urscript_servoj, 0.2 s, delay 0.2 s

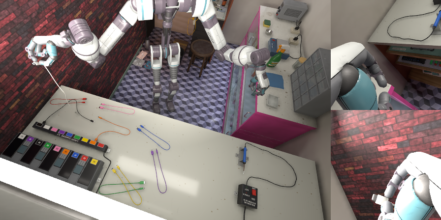R joints 31 48 20 121 -24 -115 87, 470 -745 528, 52 -58 -63, -57 -79 25, 1, tips 24 43 133, 27 73 135, 9 56 79. L joints 24 31 10 113 20 -97 18, 621 482 202, 0 2 -100, -94 -35 -1, 2, tips 24 -42 133, 27 -75 135, 9 -54 93. Torso joints 568. Base. Camera 1146 -322 1102, -48 15 -86, 22 97 5
servoj([0.5388, 0.8386, 0.3512, 2.1122, -0.4173, -2.0132, 1.5202]) # right
rq_move(252) # right
set_thumb([0.024, 0.043, 0.133]) # right
set_index([0.027, 0.073, 0.135]) # right
set_middle([0.009, 0.056, 0.079]) # right
servoj([0.4148, 0.5487, 0.1820, 1.9725, 0.3563, -1.6912, 0.3137]) # left
rq_move(250) # left
set_thumb([0.024, -0.042, 0.133]) # left
set_index([0.027, -0.075, 0.135]) # left
set_middle([0.009, -0.054, 0.093]) # left
set_torso([0.568])
set_base([0.000, 0.000, 0.0000])

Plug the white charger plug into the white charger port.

servoj([0.7377, 0.7312, 0.3005, 1.9983, -0.5684, -1.9995, 1.4769]) # right
rq_move(255) # right
set_thumb([0.026, 0.056, 0.127]) # right
set_index([0.029, 0.063, 0.129]) # right
servoj([0.4119, 0.5479, 0.1841, 1.9745, 0.3580, -1.6908, 0.3137]) # left
set_index([0.026, -0.075, 0.135]) # left
set_base([0.000, 0.000, -0.0001])
